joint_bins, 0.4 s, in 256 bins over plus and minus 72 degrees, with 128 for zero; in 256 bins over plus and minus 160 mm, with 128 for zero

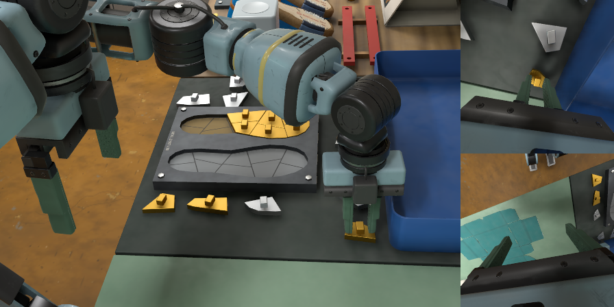R joints 145 36 -81 108 -63 105 -103, 424 -145 299, 0 0 -100, 0 100 0, 110. L joints 117 3 -98 31 95 -83 -53, 689 124 25, 0 0 -100, 99 16 0, 23. Torso joints 360. Base. Camera 715 -589 695, -23 77 -60, 97 23 -9

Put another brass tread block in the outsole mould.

128 128 128 128 128 128 128 255 128 128 128 128 128 128 128 7 128 128 128 128
